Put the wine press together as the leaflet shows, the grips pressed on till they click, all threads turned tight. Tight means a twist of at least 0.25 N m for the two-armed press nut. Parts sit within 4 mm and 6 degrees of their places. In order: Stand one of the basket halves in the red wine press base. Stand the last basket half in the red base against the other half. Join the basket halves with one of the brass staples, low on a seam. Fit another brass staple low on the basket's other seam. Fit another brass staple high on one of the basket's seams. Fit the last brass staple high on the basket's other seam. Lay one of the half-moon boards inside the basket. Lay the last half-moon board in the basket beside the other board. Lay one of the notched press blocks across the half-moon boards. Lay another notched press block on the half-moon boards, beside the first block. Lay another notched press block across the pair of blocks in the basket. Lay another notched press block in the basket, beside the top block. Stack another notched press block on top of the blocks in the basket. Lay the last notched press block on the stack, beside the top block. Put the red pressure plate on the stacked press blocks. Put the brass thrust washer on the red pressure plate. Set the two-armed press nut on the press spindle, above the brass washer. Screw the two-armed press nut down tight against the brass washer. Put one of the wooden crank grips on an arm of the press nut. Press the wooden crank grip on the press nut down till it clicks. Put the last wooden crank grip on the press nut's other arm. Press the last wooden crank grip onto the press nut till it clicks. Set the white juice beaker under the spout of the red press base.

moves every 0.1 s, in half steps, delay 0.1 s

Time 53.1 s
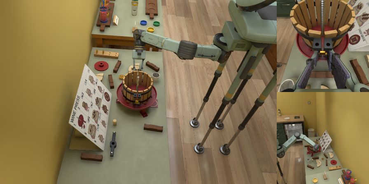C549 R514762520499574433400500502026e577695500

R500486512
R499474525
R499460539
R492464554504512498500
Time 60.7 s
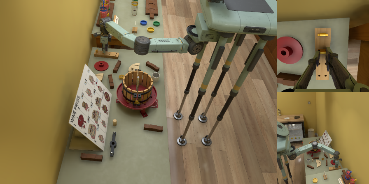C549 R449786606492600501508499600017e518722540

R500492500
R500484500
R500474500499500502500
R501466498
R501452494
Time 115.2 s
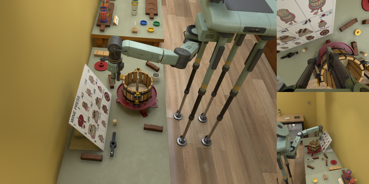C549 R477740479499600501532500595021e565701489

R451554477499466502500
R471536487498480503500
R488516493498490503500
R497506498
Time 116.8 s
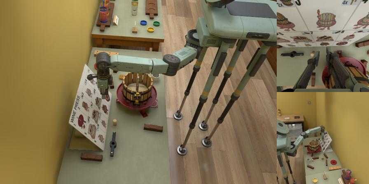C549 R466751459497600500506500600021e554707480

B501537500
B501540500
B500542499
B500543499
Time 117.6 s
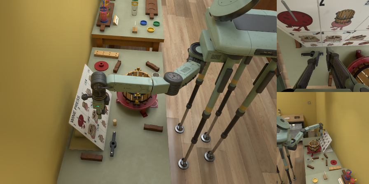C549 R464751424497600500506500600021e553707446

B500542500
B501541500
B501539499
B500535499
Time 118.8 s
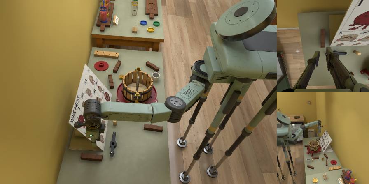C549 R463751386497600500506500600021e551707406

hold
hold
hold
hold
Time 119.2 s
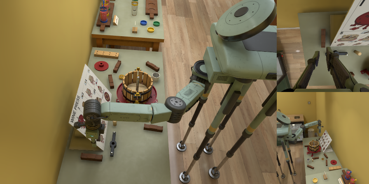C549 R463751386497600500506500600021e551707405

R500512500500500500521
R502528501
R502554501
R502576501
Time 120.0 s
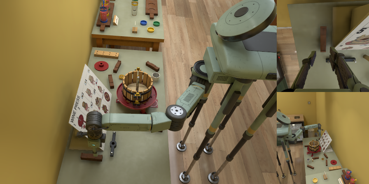C549 R463773386497600500506500600042e554716400

R503516499
hold
hold
hold
hold
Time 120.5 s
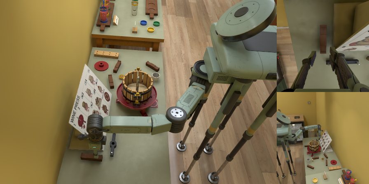C549 R464776386497600500506500600042e555719399

hold
hold
R497500501
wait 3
R502512501501502498500
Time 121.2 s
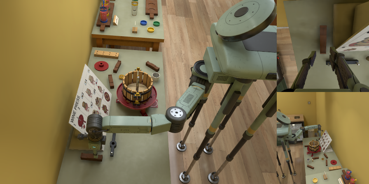C549 R463776386497600500507500600042e554719400

R501526503
R498542503
R498552503
R499554502
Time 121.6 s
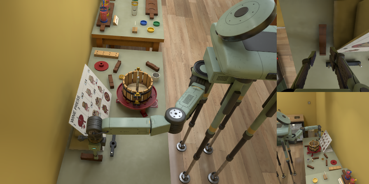C549 R463781387498600501507500600042e554721400

R500546500
R500532500
R499522502
R500510500
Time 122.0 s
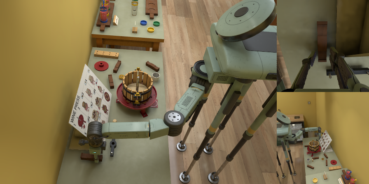C549 R463791387498600501507500600042e554726399

R500504500
R500500500500500500460
R500500500500500500460
R500500500500500500460
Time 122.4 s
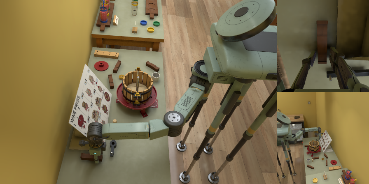C549 R463792387498600501507500600042e554727399

hold
hold
hold
hold
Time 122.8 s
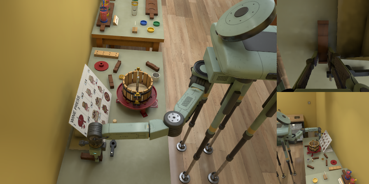C549 R463792387498600501507500600026e554727399

hold
hold
hold
R500486500
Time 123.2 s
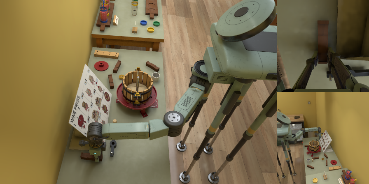C549 R463792387498600501507500600025e554727399

R500470500
R500446500
R500428500
R498406499
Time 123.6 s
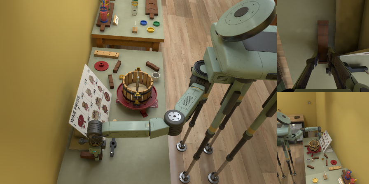C549 R463786387498600501507500600025e554724399

R500396500
R500386500498498499500
R500384500
R499382502497500501500
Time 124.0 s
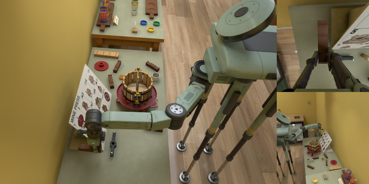C549 R463765387498600500507500600025e553713402

R501388506
R509400515498498499500
R519418530498498499500
R530440547
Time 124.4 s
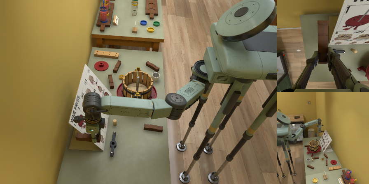C549 R464741389498600499506501600025e551702407

R543458564
R551478581500498500500
R559490595
R563498600
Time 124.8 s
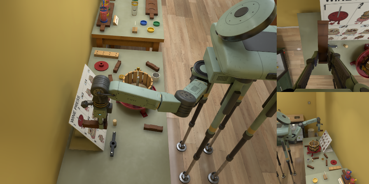C549 R472731402497600497505503600025e561694404

R565500604501500498500
R563502600501498498500
R564502601501498498500e526502488
R565500604e515514488
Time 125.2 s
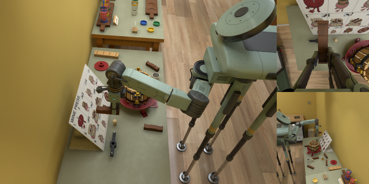C549 R486731423497600496505504600025e572690401

R563500603501500498500e510504495
R563502603501498498500e503500499
R563500603e489510498
R563500600500500500500e483504504
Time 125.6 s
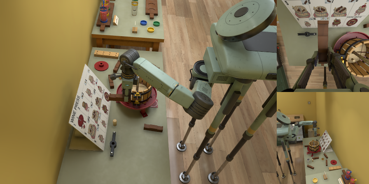C549 R499731445497600495504505600025e575691400

R563500603
R562500602501498498500
R560502601501498498500e462494519
R552512584e457508516
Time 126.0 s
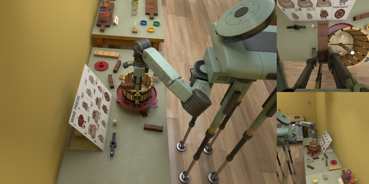C549 R513730466497600494503506600025e572688402

R539524562501500498500e468502513
R523540535
R508556514
R499564502
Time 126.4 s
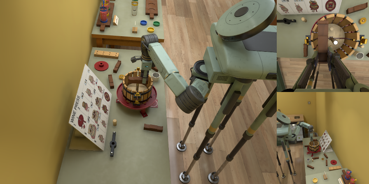C549 R522735480498600493503507600025e565688405

R500564500
R502550501e482540491
R500534500e476550490
R500518500e483534494
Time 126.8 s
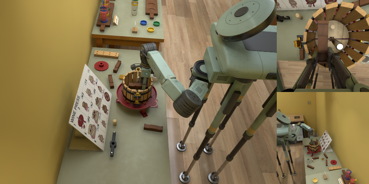C549 R522748480498600494503506600025e563695403

R500506500
hold
hold
hold
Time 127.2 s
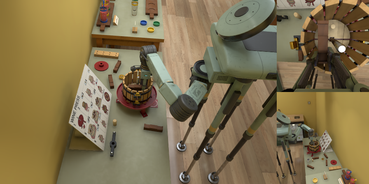C549 R522751480498600494503506600025e561699402

R498502499499498502500
R496504500
R496510500
R498518499
R500532500
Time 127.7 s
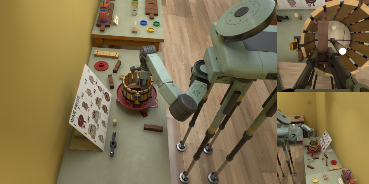C549 R521752480497600494502506600025e560699402

R500542500
R502544501
R500544500
R500534500
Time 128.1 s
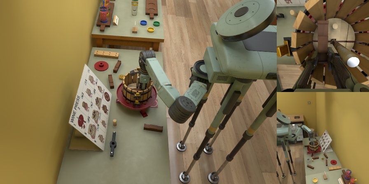C549 R521760480497600494502506600025e559702401

R500524500
R500512500
R500506500
hold
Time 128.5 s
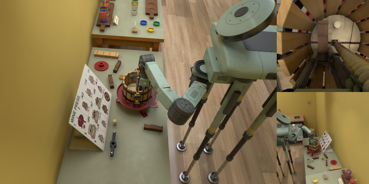C549 R521766480497600494502506600025e559705401

R501500503
hold
R501500503
R499502502
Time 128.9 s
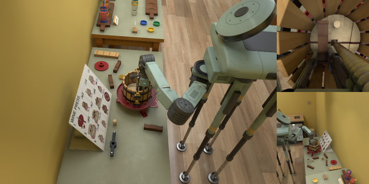C549 R521766480497600494502506600025e558705401

hold
R500502500
R501502498
hold
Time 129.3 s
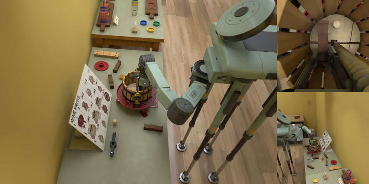C549 R521767481497600494502506600025e558705401

hold
hold
R500500500500500500510
R500500500500500500504
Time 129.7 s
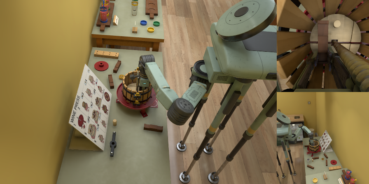C549 R521767480497600494502506600026e558705401

hold
hold
R500494500
R500482500
R500460500
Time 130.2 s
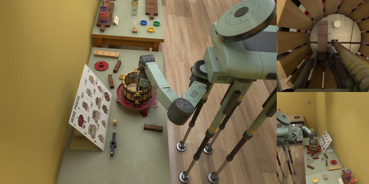C549 R521766480497600494502506600030e558705401

R500436500
R500418500
R500412500
R500414500e505472510
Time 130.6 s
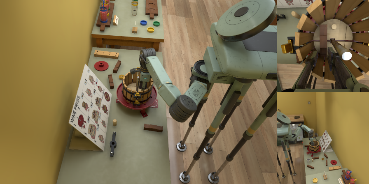C549 R521754480497600494502506600030e560699402

R499416497500502500500
R496434488500518500513
R488462469501542498500
R483488454501560498500e514534478
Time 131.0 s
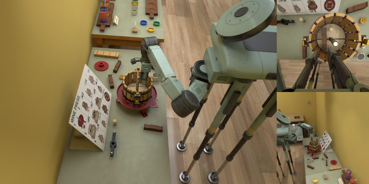C549 R521736479496600494507506600031e562694403

R480498448500570500500e527526475
R484502450500572500500e537512478
R486506454500572500500e541508479
R489510453500574500500e538512481
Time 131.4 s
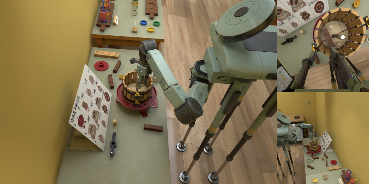C549 R517735469495600497553505585043e567700398

R493514458498574499500e535512482
R498522461499574497500e538508484
R504530467501572498500e538512484
R512534470500574500500e541514483
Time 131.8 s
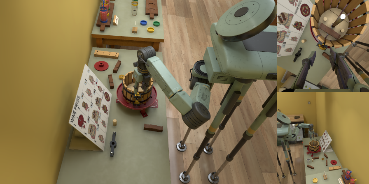C549 R516738460495600500589504545042e575703394

R516540474500572500500e533522485
R517544476498572499500e534520486
R519546477498574499500e532524487
R521544478499574497500e533518488
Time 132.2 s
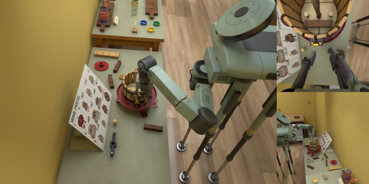C549 R519747454497600502600504492042e583707391

R521544478499572497500e529528487
R519546477498572499500e525540487
R519546477498572499500e530524490
R519546477498574499500e531522491
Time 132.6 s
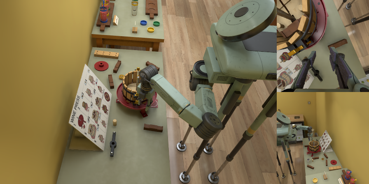C549 R523756449499600503581502442042e589714388

R519546477498574499500e524536491
R519546477498572499500e528528494
R520546475498572499500e533514497
R521542478498570499500e530516497
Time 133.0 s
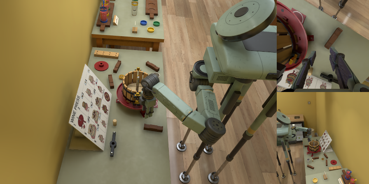C549 R527767444501600502539501408042e596719386

R517536480498562499500e524528496
R511528486498546499500
R508518491500530500500
R505510496500516500500
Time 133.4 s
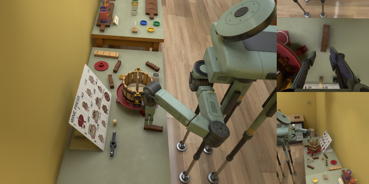C549 R531775440502600500495500400043e601724386

R501504498
hold
R500500500500500500500
hold
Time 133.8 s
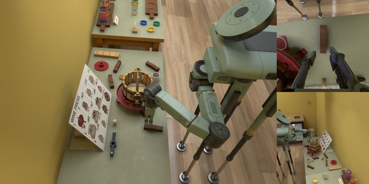C549 R531776439502600500488500401043e602726385

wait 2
R501512498
R501526498
R501542498498502499500
R501552498
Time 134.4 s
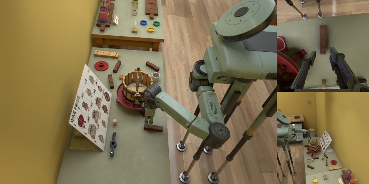C549 R531779439502600500488500401042e602727385

R501552498
R501544498
R500532500
R500522500
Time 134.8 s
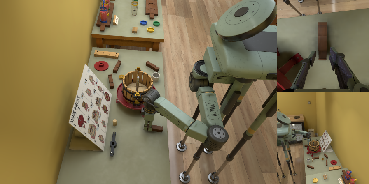C549 R532789438503600499487500401042e603732385

R500512500
hold
hold
R500498500500500500460
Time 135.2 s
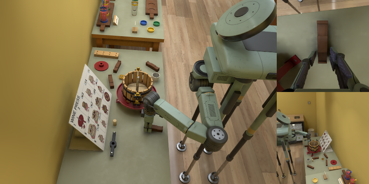C549 R532792438503600499487500401043e603734385

R500498500500500500460
R500500500500500500460
R500500500500500500462
hold
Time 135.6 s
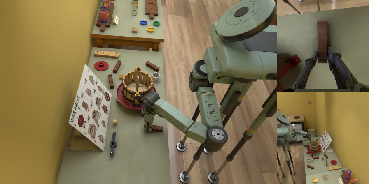C549 R532792438503600499487500401027e603733385

R500500500
hold
hold
hold
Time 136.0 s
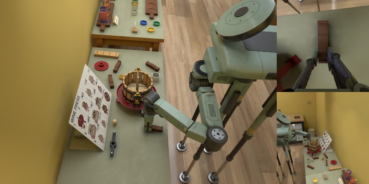C549 R532792438503600499487500401025e603734385

hold
R500486500
R500470500
R499448502
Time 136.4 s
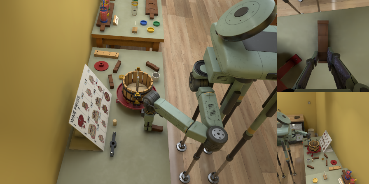C549 R532790438503600499487500401025e603733385

R497428505
R493410515500498500500
R490398524503498499500
R487392532503498499500e466430509
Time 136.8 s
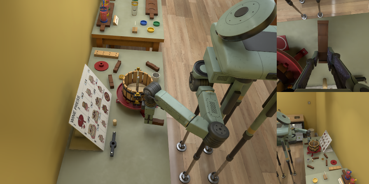C549 R531773441502600499488499401025e601725385

R485390535503496499500e470404519
R483386539503496499500e469404523
R481386538503496499500e465422526
R480394540503496499500e460436527
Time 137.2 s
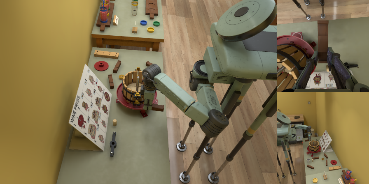C549 R527749448502600501490501400025e594707389

R480402544e456440529
R475414555503498499500e442454530
R471434566503496499500e432462533
R462458580503496499500e427458542
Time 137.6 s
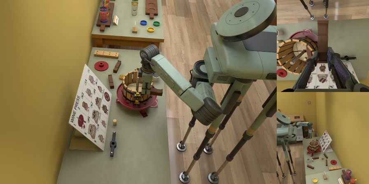C549 R523729459503600503492503400025e584695395

R458476591503496499500e421462548
R454490601e401488549
R451498606503496502500e386510554
R448502611e388512563
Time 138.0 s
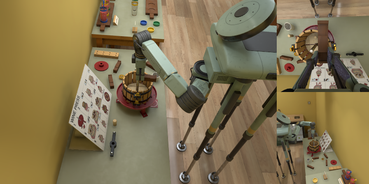C549 R514725479504600504495504400025e566688405

R452508604502496501500e399516564
R469536573502496501500
R485566531
R495574509
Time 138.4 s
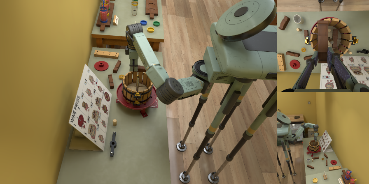C549 R506730498503600504498504400025e546691418

R499570502
R501566498
R499562497
R498550499
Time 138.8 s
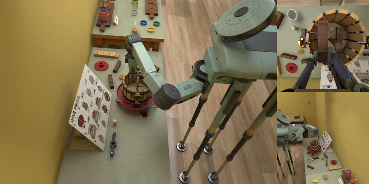C549 R505745498503600505498505400025e543698415

R500534500
R501518498
hold
hold
